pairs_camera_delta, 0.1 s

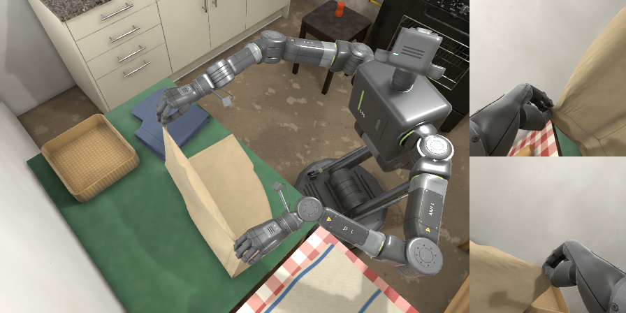R -211 -105 993, -51 68 52, -70 2 -71, 0, tips 13 52 119, 19 57 125, 3 57 126, -12 52 122, -28 54 109. L 21 268 908, -51 68 53, 70 -2 71, 0, tips 16 -50 121, 25 -58 126, 4 -57 125, -12 -51 122, -27 -53 109. Base. Camera 1871, 0 -53 -85

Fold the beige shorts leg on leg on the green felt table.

R: position x=+6 y=+1 z=+10 rotation rx=+0.0 ry=-0.2 rz=+0.1 thumb thumb_x=+6 thumb_y=+21 thumb_z=-12 index index_x=+0 index_y=-17 index_z=-7 middle middle_x=+1 middle_y=-11 middle_z=-5 ring ring_x=+0 ring_y=+0 ring_z=+0 little little_x=+0 little_y=+0 little_z=+0 | L: position x=+4 y=+1 z=+5 rotation rx=-0.3 ry=-0.4 rz=+0.3 thumb thumb_x=+4 thumb_y=-23 thumb_z=-13 index index_x=-6 index_y=+21 index_z=-9 middle middle_x=+0 middle_y=+9 middle_z=-5 ring ring_x=+0 ring_y=+0 ring_z=+0 little little_x=+0 little_y=+0 little_z=+0 | base forward=+0 left=+0 turn_left=+0.0
